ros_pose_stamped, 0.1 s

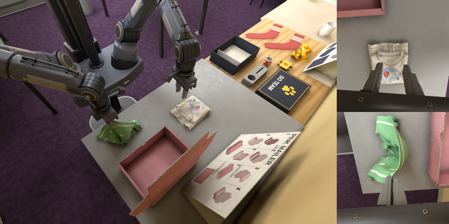R 436 -177 181, 0 0 -100, 100 0 0, 2. L 544 133 219, 0 -2 -100, -99 16 0, 35. Base. Camera 867 -265 832, -39 39 -83, 68 73 2
right_pose: {position: {x: 0.4361, y: -0.1772, z: 0.1814}, orientation: {x: -0.707, y: -0.707, z: -0.001, w: 0.000}}
right_gripper: {position: 0.0017}
left_pose: {position: {x: 0.5437, y: 0.1331, z: 0.2191}, orientation: {x: 0.650, y: -0.760, z: 0.007, w: 0.007}}
left_gripper: {position: 0.0347}
base: {forward: 0.0000, left: 0.0000, turn_left: 0.000}

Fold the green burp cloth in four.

right_pose: {position: {x: 0.4361, y: -0.1773, z: 0.1814}, orientation: {x: -0.707, y: -0.708, z: -0.001, w: 0.000}}
right_gripper: {position: 0.0000}
left_pose: {position: {x: 0.5355, y: 0.1137, z: 0.2104}, orientation: {x: 0.588, y: -0.808, z: 0.014, w: 0.020}}
base: {forward: -0.0001, left: -0.0002, turn_left: 0.000}
